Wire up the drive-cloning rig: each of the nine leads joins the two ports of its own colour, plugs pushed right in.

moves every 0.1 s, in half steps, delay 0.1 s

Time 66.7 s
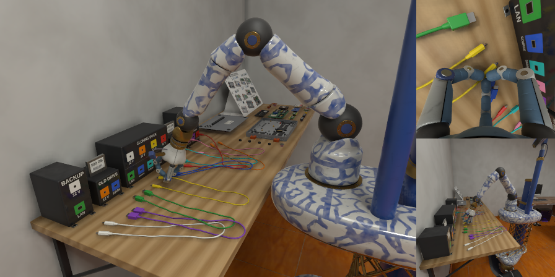C520 R454617476460590516490479597005t500488632i509505631m492506632e528501449

R498480503t500502500i499500500m502498499
R501490503t500502499
hold
Rm502497498
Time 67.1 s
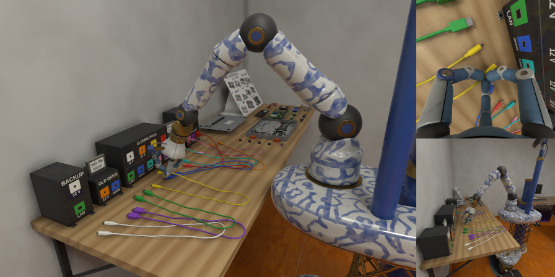C520 R454613476460590516490479597005t500489632i509505631m491505633e531498447

hold
hold
R502486508503506502500
R505468515507514504500t500502499i499499500m503497498
R507446519510520506500
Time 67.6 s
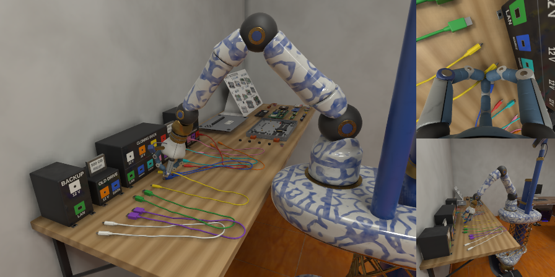C520 R454612477460590518492478597005t500489632i509505631m491505633e531498445

R510430525513526510500t500503498i498499499m504496497
R513424529513528513500
R512422533515530514500t500504498m504496496
R519424542515530514500i498499499m505496496
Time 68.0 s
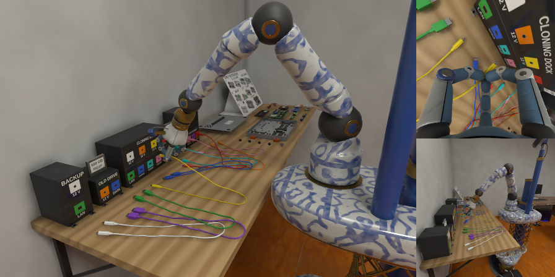C520 R457596482458585532511470595004t500489633i508504631m492505633e537493432

R523428551514528516500
R528440566512524514500i499499499
R532456578510520511500t500503498m504495496
R537472586506516506500i501501501m503496497
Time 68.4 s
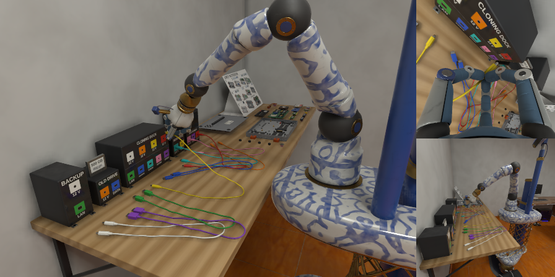C520 R462580493456576549534464587003t500489633i507504630m492505633e543491422

R539484589502514504500t500502498i502502502m502496497
R538490591499512502500i503502502
R538494591499510502500
R540496592500510500500i501500501m502497498
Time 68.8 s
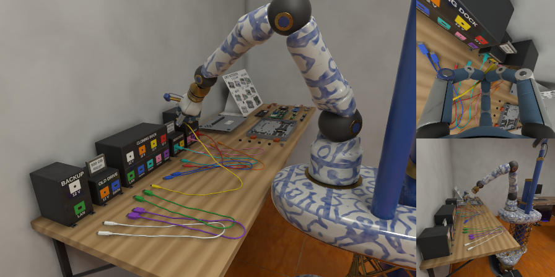C520 R471574511459573555544464582004t500489633i508505631m492505633e545488430

R540498592500508500500
R539508594499500502500
R538518591497490501500i499499499m502496497
R533524576498484499500t500503498i498499498m503496497
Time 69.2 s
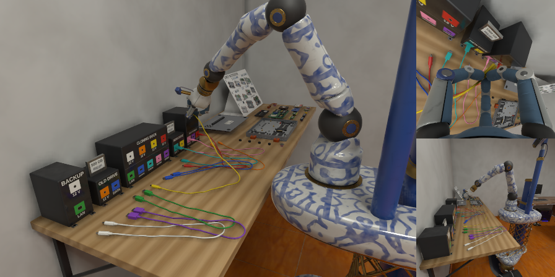C520 R479573531461573556548464580005t500489633i509505631m492505633e547486445

R525530560500482500500i497498498
R519540546500480500500t500504497m504495496
R507562527498476499500t500505497i497498498m505495495
R496582507498472499500i498499499
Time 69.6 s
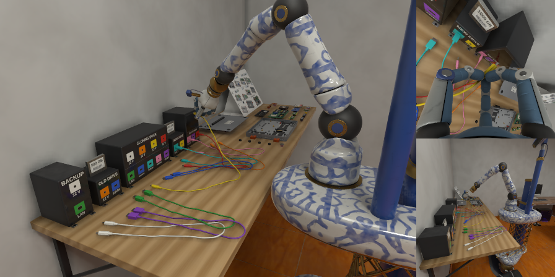C520 R485579544455574550537464586004t500489633i507504630m492505633e556486466

R490590496499470502500
R489590495499472502500t500504497
R487590494499472502500t500504497m506496496e536550590
R483588494499474502500t500504498i500500501m505497497
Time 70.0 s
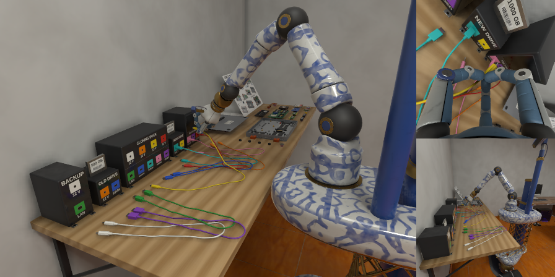C520 R483597543446574540519464591002t500489632i506503629m492505633e564494488

R473570507501482503500
R463554515501488503500
R467536515
R478518513t500502498i501501501m503497497
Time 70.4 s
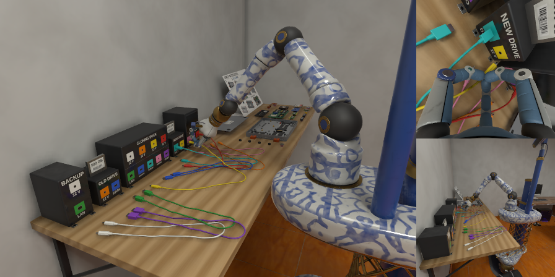C520 R477612544440573532506464593002t500490633i506503630m492506633e566507504

R490508505t500502499i501501502m503497498
Ri502501502m502497498
hold
R498504503t500502499m502497498
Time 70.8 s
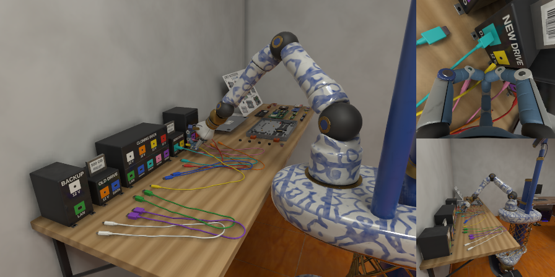C520 R475614545439573532506464593003t500489633i507504630m492506633e564510505

Ri501501501
Ri501501501m502498499
Rt500501499
hold
